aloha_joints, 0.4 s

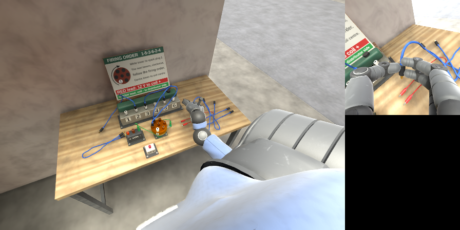R joints -21 23 6 125 37 -57 129, 589 -600 165, 66 -55 -51, -75 -54 -39, 3, tips 0 -16 158, 15 5 161, -15 14 160. Torso joints 938. Base. Head -38 50. Camera 113 -56 899, 51 -40 -77, -62 -78 0
[-0.370, 0.410, 0.102, 2.180, 0.640, -0.988, 2.255, 0.02, 0.000, -0.016, 0.158, 0.015, 0.005, 0.161, -0.015, 0.014, 0.160, 0.938, 0.000, 0.000, 0.000, -0.669, 0.869]

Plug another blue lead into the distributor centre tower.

[-0.609, 0.354, 0.148, 2.212, 0.391, -0.413, 2.584, 0.00, 0.000, 0.002, 0.147, 0.015, -0.011, 0.150, -0.015, -0.002, 0.151, 0.938, 0.000, 0.000, 0.000, -0.669, 0.869]
